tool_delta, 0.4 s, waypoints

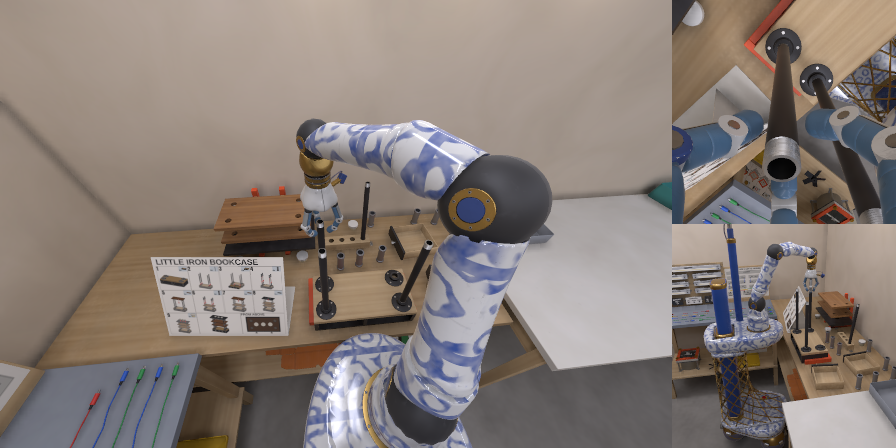R -43 452 430, -1 100 -1, 34 0 -94, 32, tips 0 -24 147, 21 12 147, -22 12 146. Base. Head -6 46. Camera 1608, 0 72 70, 100 0 0

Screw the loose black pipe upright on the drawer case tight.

R499499500500500500468t500525489i470483483m529484484 B500500500
